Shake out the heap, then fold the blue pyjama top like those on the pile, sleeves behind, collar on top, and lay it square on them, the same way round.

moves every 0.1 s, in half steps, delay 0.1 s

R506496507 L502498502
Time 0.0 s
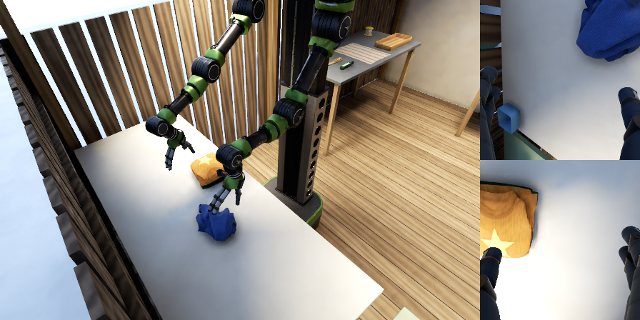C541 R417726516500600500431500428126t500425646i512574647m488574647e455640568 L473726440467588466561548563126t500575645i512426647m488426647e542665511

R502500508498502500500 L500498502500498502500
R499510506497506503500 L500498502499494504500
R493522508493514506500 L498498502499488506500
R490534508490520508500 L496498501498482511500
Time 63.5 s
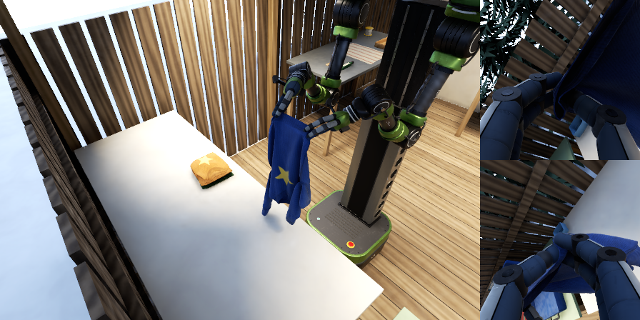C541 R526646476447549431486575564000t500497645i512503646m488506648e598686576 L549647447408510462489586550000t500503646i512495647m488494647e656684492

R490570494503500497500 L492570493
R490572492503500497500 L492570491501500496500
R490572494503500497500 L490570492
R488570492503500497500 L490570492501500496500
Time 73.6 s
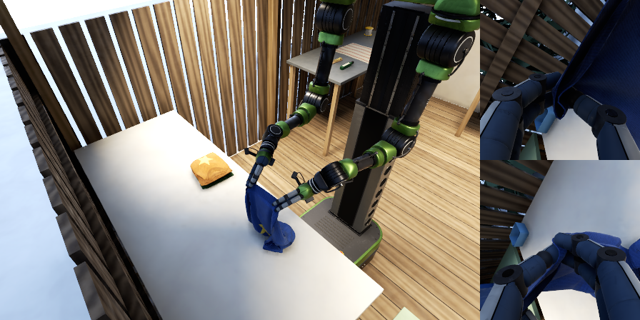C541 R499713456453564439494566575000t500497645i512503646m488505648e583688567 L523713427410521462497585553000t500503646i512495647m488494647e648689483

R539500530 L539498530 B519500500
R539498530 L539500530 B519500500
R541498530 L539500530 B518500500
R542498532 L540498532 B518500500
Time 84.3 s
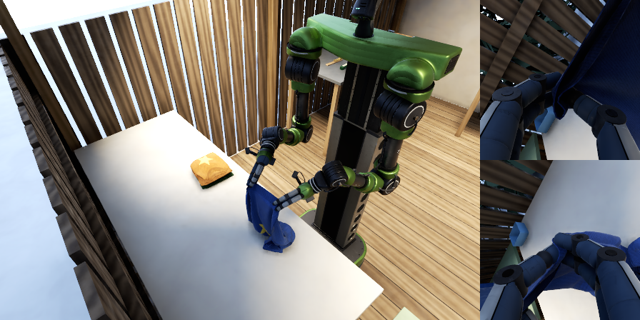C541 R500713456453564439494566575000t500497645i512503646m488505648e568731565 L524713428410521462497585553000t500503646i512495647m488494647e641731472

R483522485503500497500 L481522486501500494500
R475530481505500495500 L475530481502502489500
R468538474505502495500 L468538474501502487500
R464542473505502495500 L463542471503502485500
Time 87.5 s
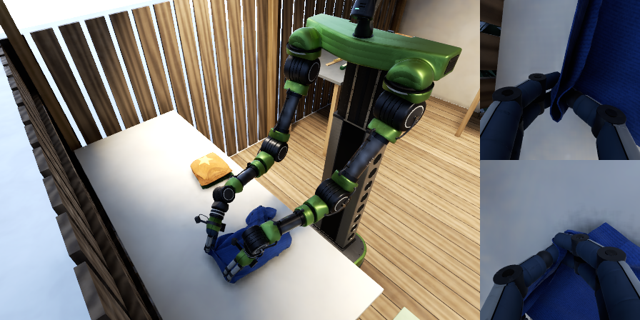C541 R452769419472589464516542589000t500497645i512503646m488505648e529720519 L475769390437573474551564557000t500503645i512494647m488494647e576712437

R471530478503504495500 L471530478501502487500
R476522483 L478520484502502491500
R486512491 L490512492
L497504497
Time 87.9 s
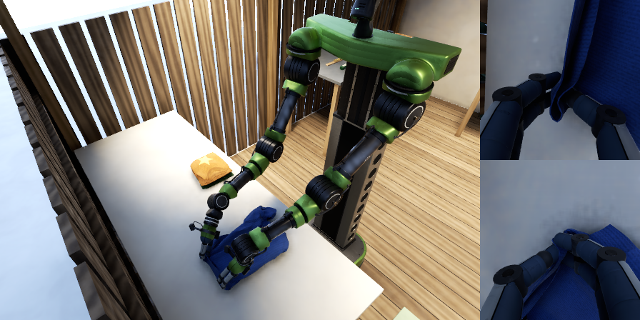C541 R447775415474590466519539590000t500497645i512503646m488505648e523714513 L469775385442578476557559557000t500503645i512494647m488494647e565700431

L502500500500500498500
hold
hold
hold
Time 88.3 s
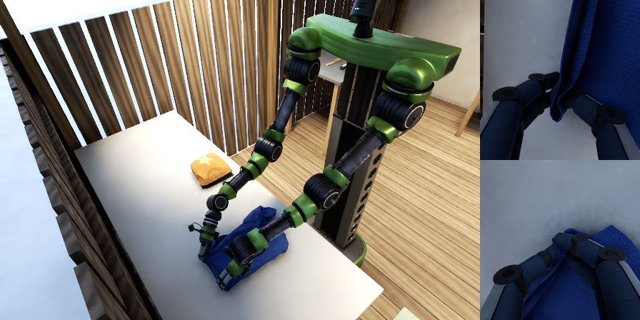C541 R446775414474590466519539590000t500497645i512503646m488505648e522713512 L469775385443579477557558557000t500503645i512494647m488494647e563697429

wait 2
R502498502
hold
Rt500522486i500485492m500481489 Lt500478486i500518490m500519490
Rt500507494i500498497m500495495 Lt500493494i500505495m500506495
Rt500486499i500516500m500512499 Lt500513499i500488499m500488499
Rt500480500i500523501m500518499 Lt500526501i500481500m500486500
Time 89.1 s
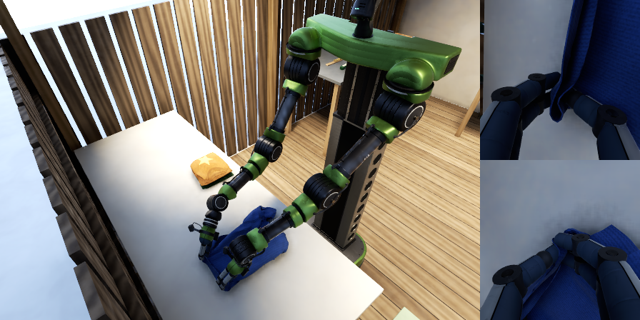C541 R446775414474590466519539590000t500497645i512503645m488506647e522713512 L469775385443579476557558557000t500503645i512494647m488493647e563696429

Rt500479502i500524502m500522500 Lt500527501i500478500m500478500
Rt500482501i500516501m500516500 Lt500517501i500485500m500485500
Rt500490500i500507500m500509500 Li500493500m500491500
Rt500495500i500502500m500505500
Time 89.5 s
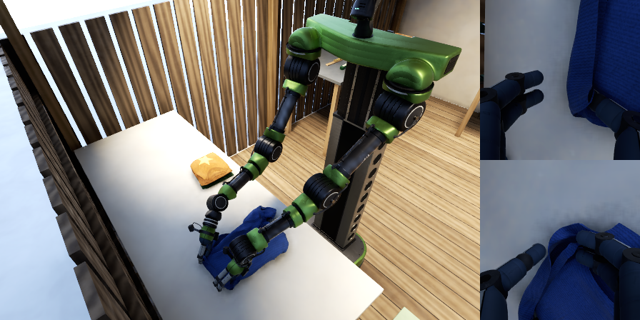C541 R446775414474590466519539590033t500476645i512526646m488525646e522713512 L468775385443579476557558557035t500527645i512474646m488475646e563696429

Rm500504501 Lt500504501
Rm500504501
Rm500504501 Lt500505501
Rm500504501
Lt500505501
Lt500505501i500501500
hold
R498494500t500493500i500507500m500513501 L502494502500500502500t500513501i500494500m500493500
R493482497498498502500t500484500i500516500m500524500 L499482494499498504500t500524500i500485500m500485500
R485466495495496505500t500477500i500523500m500536498 L496466489500498508500t500536498i500477500m500478500
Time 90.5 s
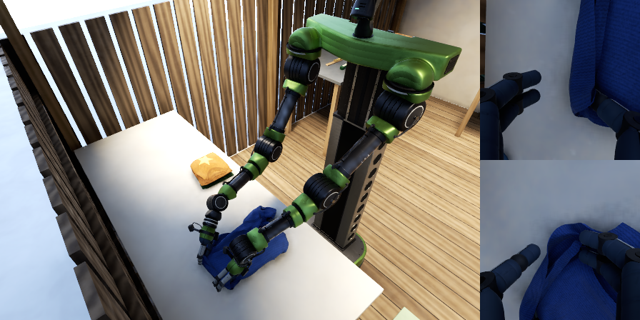C541 R446775414474590466519539590046t500467645i512531646m488530646e522713511 L468775385443579476557559557045t500531645i512470647m488469646e563696429

R479448496492494510500t500474500i500527500m500544495 L492452481501494512500t500544495i500473500m500474500
R476434501493490514500t500479500i500526500m500545491 L496440480503490516500t500546491i500477500m500473500
R482426512496486517500t500483500i500517500 L505434487508482517500t500537489i500482500m500482500
R491422523498480519500m500500502 L515428493512476518500
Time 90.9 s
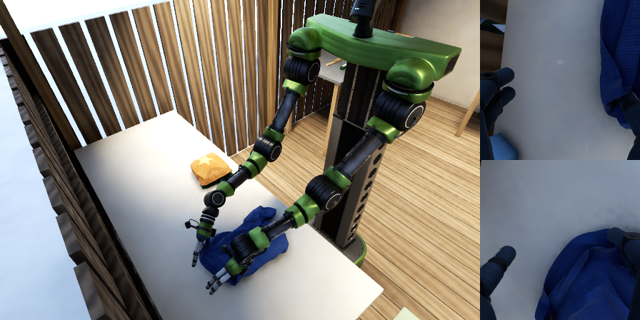C541 R442768414471588462514543589115t500439646i512562647m488579642e521713512 L467767382439576475552561560123t500579641i512440647m488438647e565698429

R501424533500478520500i500503500m500486506 L526428498516474519500t500494503i500495499
R507428541503476522500m500483507 L533430503518472519500t500481509
R513434548503476522500 L539436508520472518500t500480509
R518440553505476522500 L541442512520470518500t500487505
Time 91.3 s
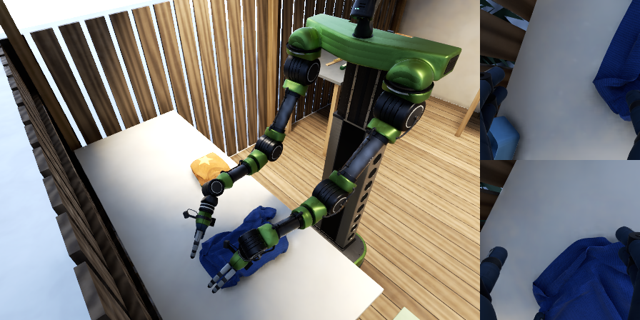C541 R442756418466585459499543590120t500432646i512567647m488570646e523716517 L470756381436572472536560571126t500578642i512433647m488433647e572706430

R520444557502476520500 L542446515522470518500
R523446558502476520500 L545448519522470518500
R526452562502476520500 L544448523522472518500
R528456564505476522500 L541450528520472518500
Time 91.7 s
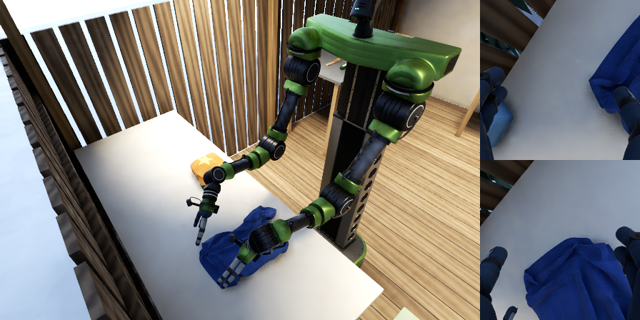C541 R445747427462581455483541589119t500431646i512568647m488568647e527721523 L477748383434569470519553582119t500569646i512433646m488433647e580713433

R530460565505478522500 L537450531520470516500
R532462565507478521500 L536452535521468512500
R537464568507478521500 L537452539523468509500
R542466571507478521500 L540452543523468509500
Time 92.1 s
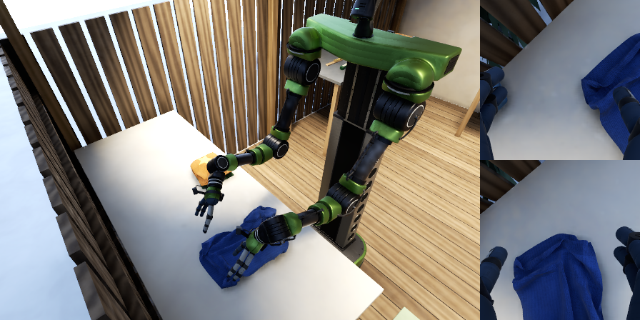C541 R449741436459578453467536587119t500431646i512568647m488568647e531725530 L482740388434567467500545589119t500569646i512433646m488433647e587718437

R545466576507480521500 L543454546523468509500
R550468581507480523500 L546454551522468508500
R555468586507480523500 L549454555522468508500
R561470591507480523500 L551454558522468508500
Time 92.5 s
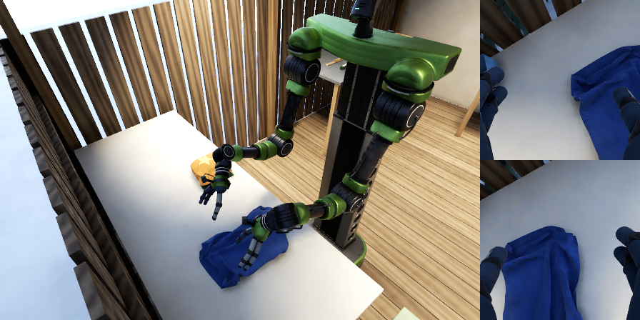C541 R456736448455574450454528584119t500431646i512568647m488568647e538728537 L489733395437569464483533593119t500569646i512433646m488433647e593722442

R563472595509480521500 L554458560522468508500
R568474598509480521500 L557460563520468508500
R571476601509480521500 L559460567521468510500
R576478604507480521500 L560460571521468510500
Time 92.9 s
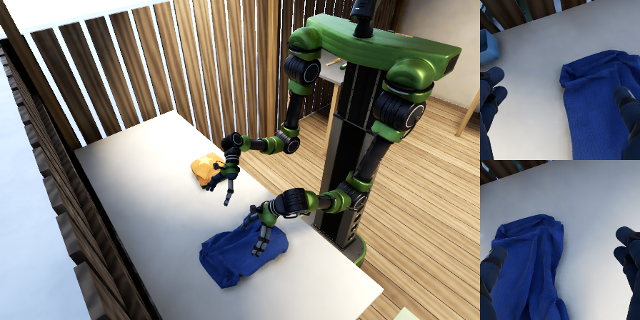C541 R465732463452571448442518579119t500431646i512568647m488568647e548731545 L497727404441571461466522591119t500569646i512433646m488433647e599726448

R580482607507480521500 L563462574523468509500
R583484609507480521500 L564464576522470508500
R580488605509480521500 L561468575522472508500
R572490595508482519500 L556472568518474506500
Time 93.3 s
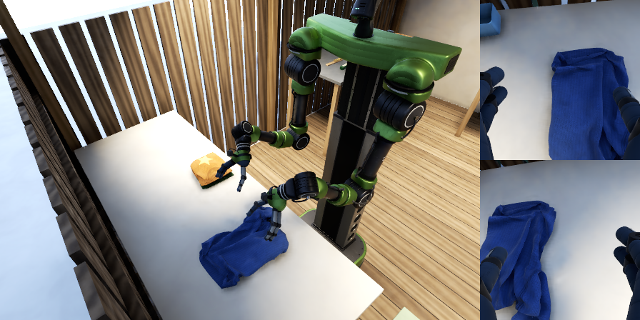C541 R477729479449567445432509573119t500431646i512568647m488568647e562732554 L507721415444572459450509586119t500569646i512433646m488433647e607729455

R560494579505486515500 L545478556515478505500
R545496558504490509500 L534484542511484504500
R528498535 L520490524
hold
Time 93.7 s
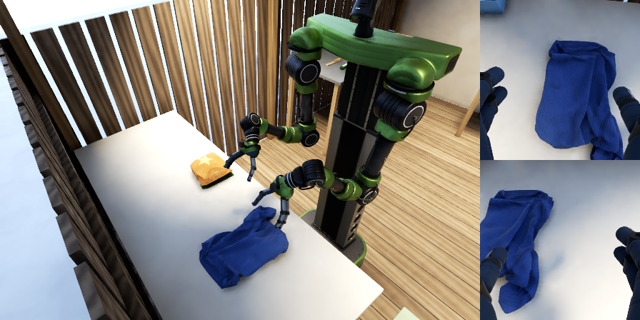C541 R486728491449564443426501568119t500431646i512568647m488568647e575731558 L513718424447574459440501580119t500569646i512433646m488433647e614731459

hold
hold
hold
hold
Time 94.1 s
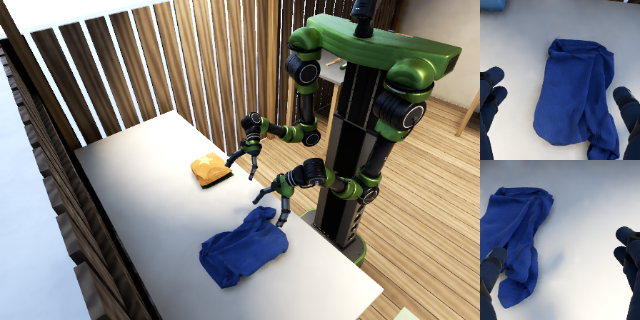C541 R487728492449565443426500567119t500431646i512568647m488568647e577731558 L514718425447574459439500579119t500569646i512433646m488433647e615731460

hold
L500500498
L499502496
hold
L500500498
hold
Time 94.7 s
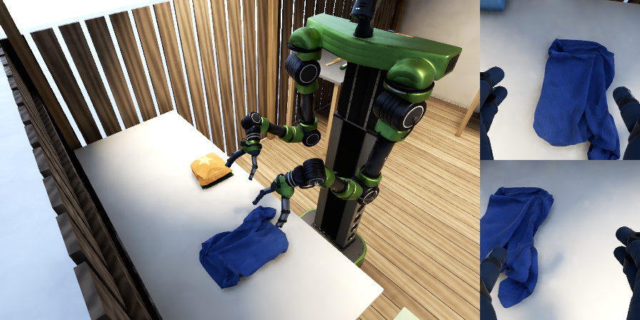C541 R487728492449565443426500567119t500431646i512568647m488568647e577731558 L514718424447574459439500579119t500569646i512433646m488433647e615731460

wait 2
R502500502 L502498500
L502496500
Re507492503 L502490500e500492500
Re509484502 L502484502e500486500
R502500502e513474503 L502476502e500476500
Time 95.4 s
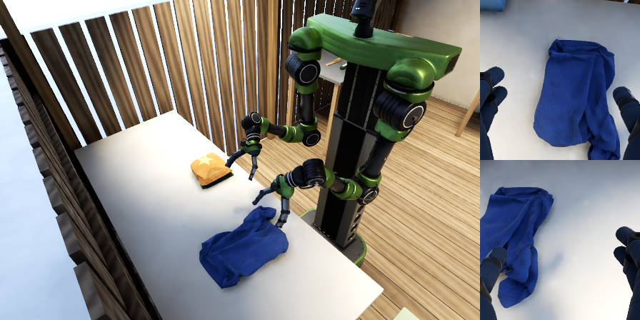C541 R487728492449565443426500567119t500431646i512568647m488568647e577730558 L513718424447574459439500579119t500569646i512433646m488433647e614731460

Re515468505 L502470502e500472500
Re517462504 L502464502e500466500
Re518456506 L502458502e500460500
R500500500e520450506 L502454500e500454500
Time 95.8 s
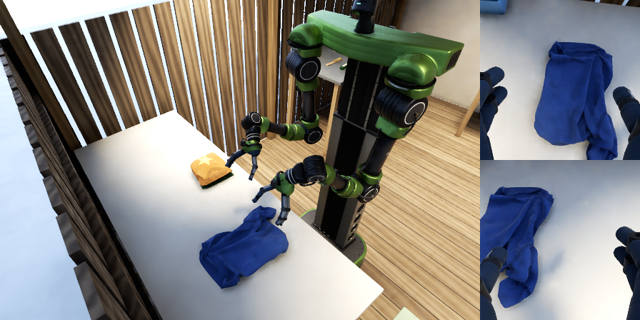C541 R487728492449565443426500567119t500431646i512568647m488568647e579726559 L514714424447574459439500579119t500569646i512433646m488433647e614727460

Re520444506 L502450500e500450500
Re520440506 L502446500e502446500
R502500502e520438506 L502442502e500442500
Re518436506 L502440502e500442500
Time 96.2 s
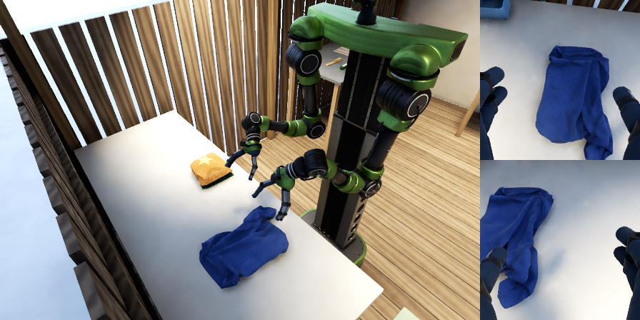C541 R487728492449564443426500567119t500431646i512568647m488568647e582718560 L514706424447574459439500579119t500569646i512433646m488433647e614720460

Re515436505 L502438502e500440500
Re513436505 L502438502e498440500
R502500502500500502500e511438504 L502436502e498440500
R502500502e509438504 L502438502e498442498
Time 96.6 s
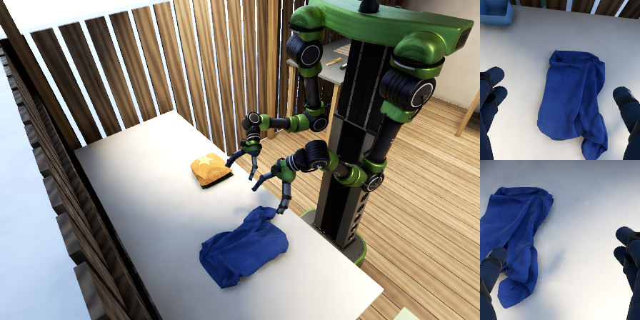C541 R487728492449564443426500567119t500431646i512568647m488568647e584708560 L514698424447574459439500579119t500569646i512433646m488433647e614710460

Re507440503 L502438502e498442498
Re504442501 L502442502e500442500
Re502442502 L502444502e502442502
R502498500e500444500 L502448500e502444502
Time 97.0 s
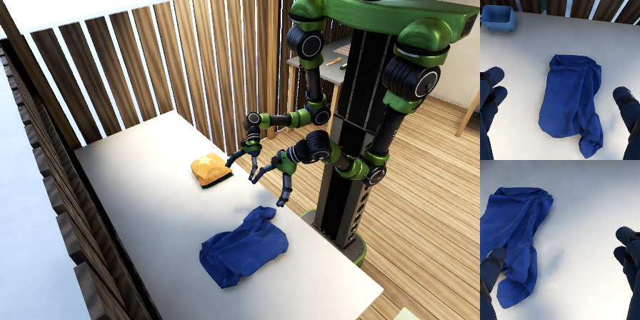C541 R487728492448564443426500567119t500431646i512568647m488568647e585699561 L514688424447574459439500579119t500569646i512433646m488433647e614701460

Re500450500 L502452500e502450502
Re498456500 L502458500e502456500
Re498464500 L502464502e500464500
R502496502e498472500 L502470502e500470500
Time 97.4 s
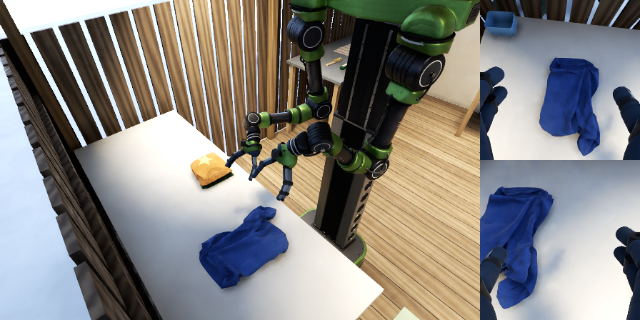C541 R487728492448564443426500567119t500431646i512568647m488568647e586691561 L514680424447574459439500579119t500569646i512433646m488433647e615693460

Re498478500 L502476502e500478500
L502482502e500484500
hold
hold
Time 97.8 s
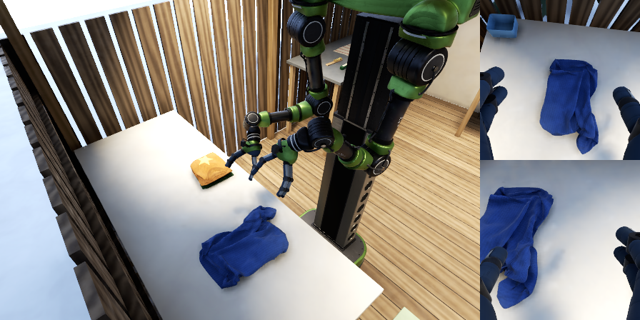C541 R487728492448564443426500567119t500431646i512568647m488568647e586686561 L514676424447574459439500579119t500569646i512433646m488433647e615689460

hold
hold
R506500499504498501500t500508500i500493500m500492500
R509504496509494502500t500512500i500489500m500488500
R516508490513488505500t500511500i500489500m500489500
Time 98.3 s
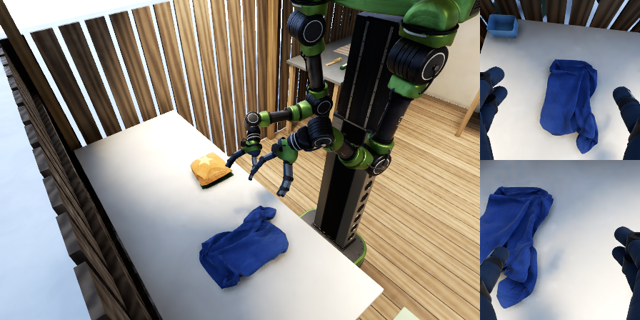C541 R487728492449565444426499567111t500436646i512564647m488563647e586686561 L514676424447574459439500579119t500569646i512433646m488433647e615689460

R519512486520484508500t500511500i500490500m500489500
R525516482524480509500t500511500i500489500m500489500
R528518480529478510500t500511500i500489500m500489500
R532522477531476510500t500511500i500489500m500489500
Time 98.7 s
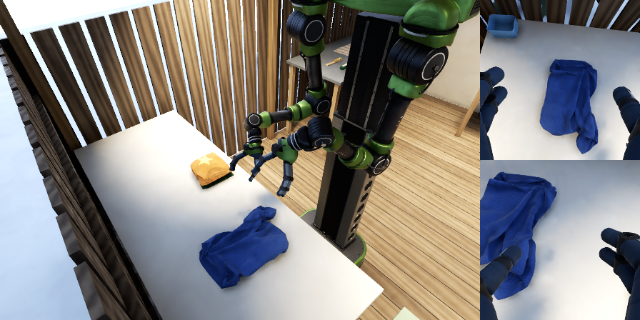C541 R490730490451568446421489560083t500450646i512550647m488549647e584686562 L514676424447574459439500579119t500569646i512433646m488433647e615689460

R531524475531476512500t500511500i500489500m500489500
R531524475531476512500t500511500i500489500m500488500
R531526475531476512500t500512500i500488500m500488500
R531526475533476511500t500512500i500488500m500488500
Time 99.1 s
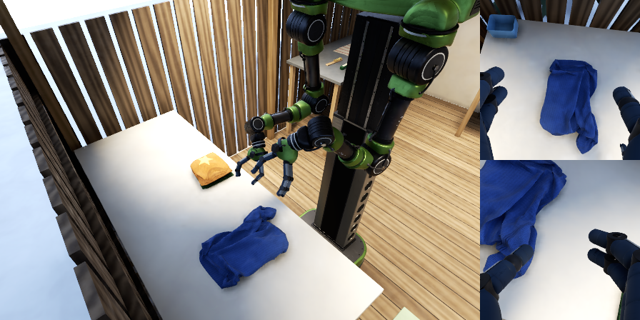C541 R495734486453574452415475546057t500463646i512537647m488536647e581687565 L514676424447574459439500579119t500569646i512433646m488433647e615689460

R533528472533476509500t500504499i500497499m500497499
R533530472533476509500t500512497i500491498m500491498
R533530472531476510500t500502499i500498499m500498499
R531530473531476512500t500509498i500492499m500493499
